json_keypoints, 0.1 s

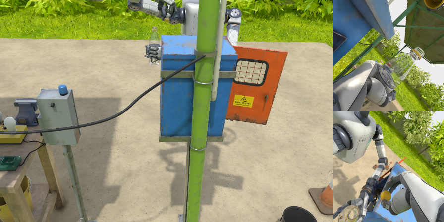R 332 -245 1603, 2 2 -100, -6 100 2, 22, tips 16 27 124, 24 64 125, 5 66 125, -10 43 56, -22 42 51. L 278 -341 1422, -56 -83 1, -82 55 -15, 22, tips 16 -23 123, 22 -67 124, 5 -53 125, -12 -58 121, -27 -88 109. Camera 1777 -324 2029, -82 5 -57, 4 100 3
{"right": {"points": [330.2, -248.1, 1723.4, 333.5, -266.5, 1602.9, 331.1, -224.1, 1603.9], "thumb": [15.8, 27.4, 124.2], "index": [23.8, 64.1, 125.4], "middle": [5.3, 65.6, 125.2], "ring": [-9.8, 43.3, 55.7], "little": [-21.9, 42.0, 50.7]}, "left": {"points": [344.8, -241.5, 1420.8, 260.7, -329.5, 1419.3, 294.8, -352.4, 1425.5], "thumb": [16.3, -23.3, 122.6], "index": [21.9, -66.6, 124.3], "middle": [4.5, -53.1, 124.5], "ring": [-12.0, -57.8, 121.0], "little": [-27.3, -88.1, 109.3]}}

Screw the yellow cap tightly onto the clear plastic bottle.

{"right": {"points": [320.0, -274.1, 1717.3, 324.1, -285.2, 1597.1, 319.2, -258.2, 1597.5], "thumb": [19.0, 60.4, 110.8], "index": [21.7, 47.3, 119.3], "middle": [5.4, 48.3, 117.7], "ring": [-9.9, 43.5, 55.5], "little": [-21.4, 41.7, 50.8]}, "left": {"points": [344.6, -241.5, 1420.8, 266.5, -333.6, 1420.4, 288.6, -348.4, 1424.4], "thumb": [17.4, -30.3, 121.4], "index": [21.8, -63.8, 123.9], "middle": [4.7, -51.7, 124.2], "ring": [-12.0, -57.2, 120.5], "little": [-27.2, -88.4, 109.4]}}
